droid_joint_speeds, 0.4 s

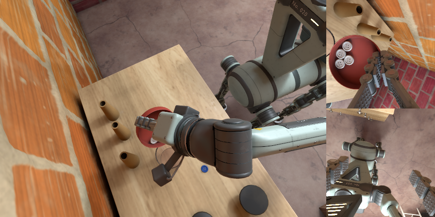R joints 169 21 -128 73 -24 115 -139, 384 -137 343, 0 0 -100, 0 -100 0, 116. L joints 121 28 -110 40 -36 73 -118, 775 172 212, 42 -61 -67, 59 -37 72, 2. Torso joints 293. Camera 753 348 641, -7 -40 -91, -91 40 -10

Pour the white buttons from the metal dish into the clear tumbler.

[0.00, 0.00, 0.00, 0.00, 0.00, 0.00, 0.00, 0.00, -0.27, 0.39, 0.31, 0.21, 0.30, -0.28, -0.18, 1.00, 0.000]
